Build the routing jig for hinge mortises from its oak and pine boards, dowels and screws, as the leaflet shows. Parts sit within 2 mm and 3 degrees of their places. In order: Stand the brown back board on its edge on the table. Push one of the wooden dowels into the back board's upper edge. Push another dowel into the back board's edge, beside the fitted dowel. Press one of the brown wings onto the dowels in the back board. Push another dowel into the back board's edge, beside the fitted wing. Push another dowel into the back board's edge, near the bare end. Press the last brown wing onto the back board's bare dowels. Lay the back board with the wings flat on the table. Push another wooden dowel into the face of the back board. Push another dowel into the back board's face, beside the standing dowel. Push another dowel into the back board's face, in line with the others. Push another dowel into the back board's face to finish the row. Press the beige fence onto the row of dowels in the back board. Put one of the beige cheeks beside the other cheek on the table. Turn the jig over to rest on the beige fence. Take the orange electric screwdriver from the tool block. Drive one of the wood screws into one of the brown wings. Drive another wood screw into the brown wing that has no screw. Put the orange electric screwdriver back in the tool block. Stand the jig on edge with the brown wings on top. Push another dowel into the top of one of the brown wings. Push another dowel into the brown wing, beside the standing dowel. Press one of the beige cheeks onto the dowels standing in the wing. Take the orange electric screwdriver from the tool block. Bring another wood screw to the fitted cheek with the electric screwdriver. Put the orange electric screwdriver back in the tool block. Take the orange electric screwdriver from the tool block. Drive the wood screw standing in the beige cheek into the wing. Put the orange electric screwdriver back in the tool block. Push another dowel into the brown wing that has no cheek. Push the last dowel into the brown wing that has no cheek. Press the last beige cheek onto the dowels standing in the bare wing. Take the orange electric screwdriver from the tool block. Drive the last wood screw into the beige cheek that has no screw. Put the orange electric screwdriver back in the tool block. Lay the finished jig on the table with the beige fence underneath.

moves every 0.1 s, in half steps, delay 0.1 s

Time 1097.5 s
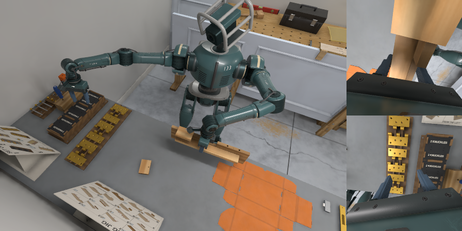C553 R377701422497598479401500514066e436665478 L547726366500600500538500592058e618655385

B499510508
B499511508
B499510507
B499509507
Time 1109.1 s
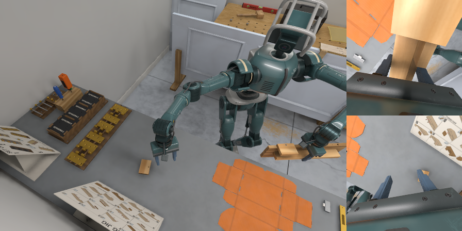C553 R498701334506598480404500471066e528665410 L675726355500600500496500600058e731655403

B503501502
hold
hold
B501500501
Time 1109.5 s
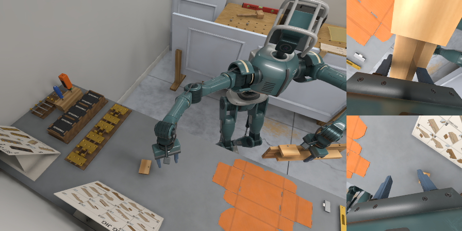C553 R499701331506598480404500470066e529665408 L677726354500600500495500600058e733655402

B503500503
B505501504
B507501505
B508501505
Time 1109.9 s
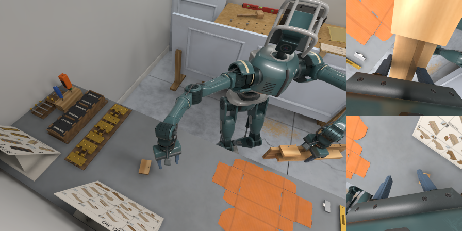C553 R501701329506598480405500470066e530665406 L678725353500600500494500600058e733655402

B509502506
B509502506
B510502507
B510502507
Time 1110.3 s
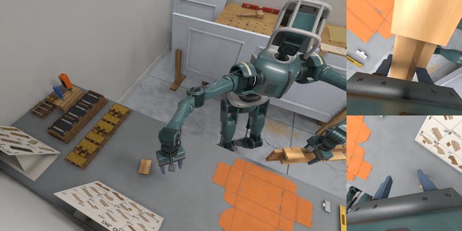C553 R504701324507598480405500468066e532665401 L681726350500600500493500600058e736655400

B510502508
B510502508
B510502507
B510502506
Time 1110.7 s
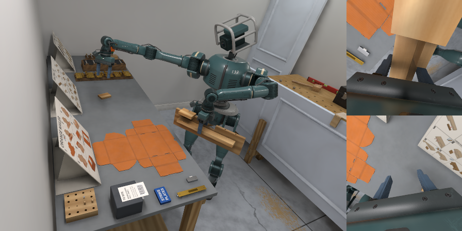C531 R407657601493598480405500531066e475622646 L564682516500600500554500584058e638611523

B509501506
B508501506
B507501505
B505501504
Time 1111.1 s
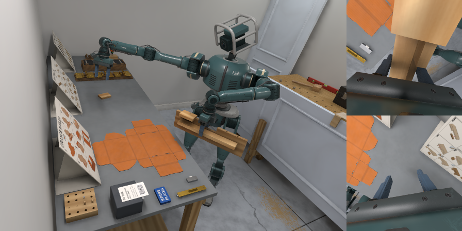C531 R406657594494598480405500530066e474622639 L565682512500600500553500585058e639611520

B504501503
hold
hold
B501500501
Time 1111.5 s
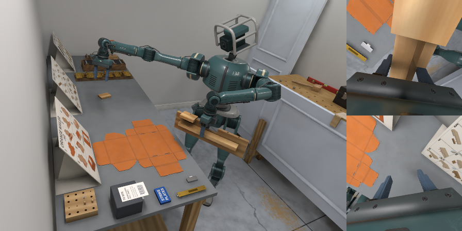C531 R406657590494598480404500529066e473622636 L566682509500600500552500586058e639611518

B503500502
B504501503
B505501504
B507501505
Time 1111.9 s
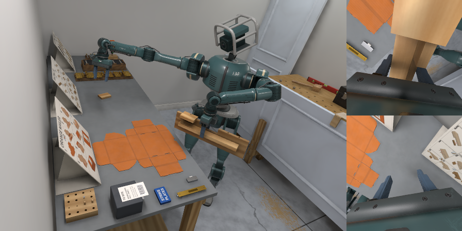C531 R406657588494598480404500528066e473622635 L566682508500600500551500586058e639611517

B508501505
B509502506
B509502507
B510502507
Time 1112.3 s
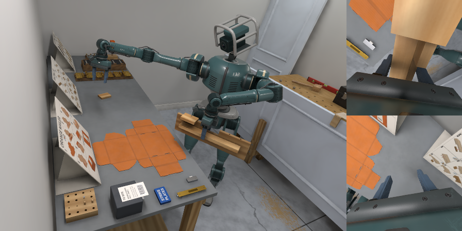C531 R406658582494598480404500527066e472622630 L567682505500600500550500587058e640611515

B510502507
B511502507
B510502508
B510502507
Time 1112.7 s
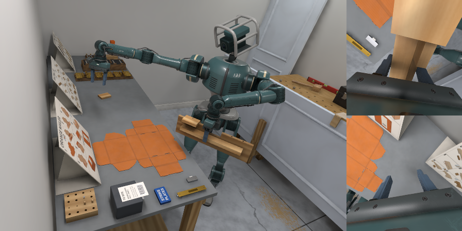C531 R406657573495598480403500525066e471622623 L569682499500600500548500588058e642611511

B509502507
B508502506
B507501505
B506501504
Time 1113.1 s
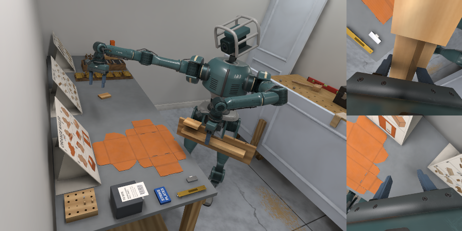C531 R407657565495598479403500523066e471622616 L571682495500600500546500589058e644611508

B505501504
B504501503
hold
hold
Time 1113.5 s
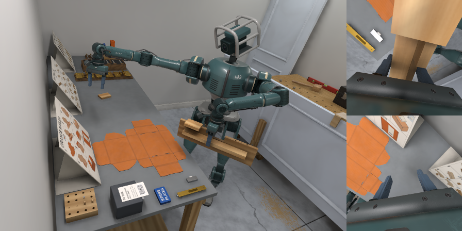C531 R407657561495598479402500522066e470622612 L572682492500600500545500589058e644611506

B501500501
B503500502
B505501503
B506501504
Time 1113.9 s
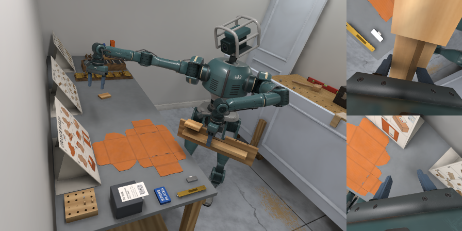C531 R407657560495598479402500522066e470622611 L572682492500600500545500589058e645611506

B507501505
B508501506
B509502507
B510502507
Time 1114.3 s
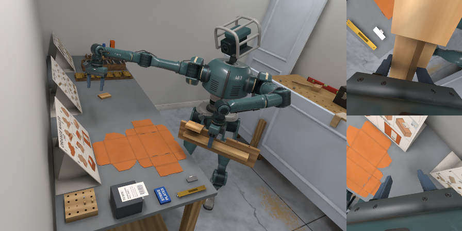C531 R407657555496598479402500520066e470622606 L573682489500600500544500590058e646611503

B510502507
B510502507
B510502507
B510502507
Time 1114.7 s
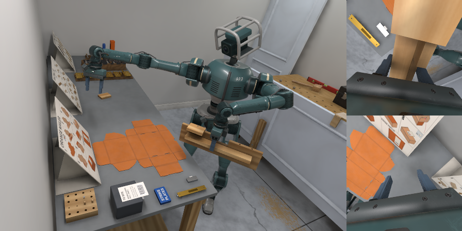C531 R408657545496598479402500518066e469622599 L576682483500600500542500591058e647611500

B510502507
B509502507
B508501506
B507501505
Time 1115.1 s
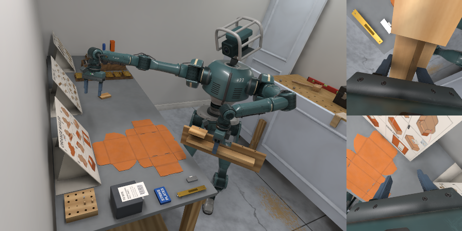C531 R409657537497598479401500516066e469622592 L578682478500600500540500592058e649611497

B506501504
B504501503
B503501502
hold
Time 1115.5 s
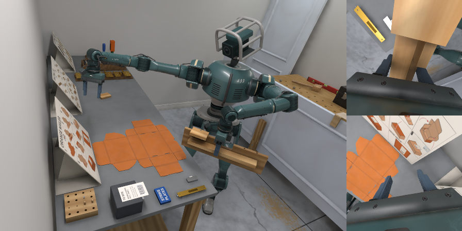C531 R410657532497598479401500515066e469622588 L579682475500600500539500592058e650611495

hold
B502500502
B504500503
B506501504
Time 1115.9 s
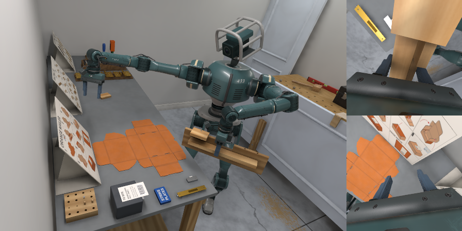C531 R410657531497598479401500515066e469622587 L579682475500600500539500592058e651611494

B507501504
B508502506
B509502507
B509502507
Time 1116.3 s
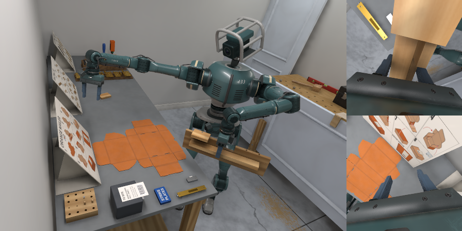C531 R410657525497598479401500513066e469622582 L581682472500600500537500593058e652611492

B510502507
B510502507
B510502507
B510502507
